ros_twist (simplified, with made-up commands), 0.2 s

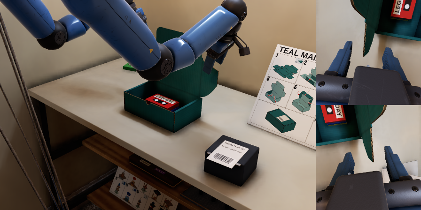R 666 -133 223, 17 39 -91, 97 11 23, 60. L 632 190 224, 25 -34 -91, -97 -9 -23, 60. Base. Camera -283 -876 680, 61 65 -46, 73 -68 2

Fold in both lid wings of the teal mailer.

right_twist: {linear: {x: -0.008, y: 0.051, z: -0.095}, angular: {x: 0.12, y: 0.29, z: 0.00}}
right_gripper: {position: 0.060}
left_twist: {linear: {x: 0.004, y: -0.055, z: -0.098}, angular: {x: -0.17, y: 0.31, z: 0.00}}
left_gripper: {position: 0.060}
cmd_vel: {linear: {x: 0.000, y: 0.000}, angular: {z: 0.00}}
